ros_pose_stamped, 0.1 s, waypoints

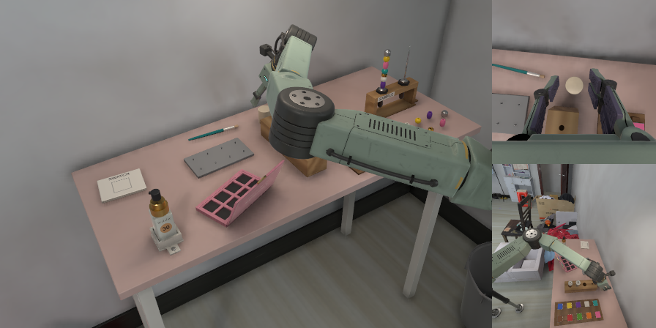R 917 35 85, 57 3 -82, 5 -100 0, 52. Base. Camera -4 620 728, 68 -38 -63, -53 -85 -7
pose: {position: {x: 0.9170, y: 0.0346, z: 0.0847}, orientation: {x: -0.954, y: -0.024, z: -0.299, w: 0.010}}
gripper: {position: 0.0521}
base: {forward: 0.0000, left: 0.0000, turn_left: 0.000}

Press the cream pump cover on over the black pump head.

pose: {position: {x: 0.9169, y: 0.0346, z: 0.0852}, orientation: {x: -0.954, y: -0.024, z: -0.299, w: 0.009}}
base: {forward: -0.0005, left: 0.0000, turn_left: 0.000}
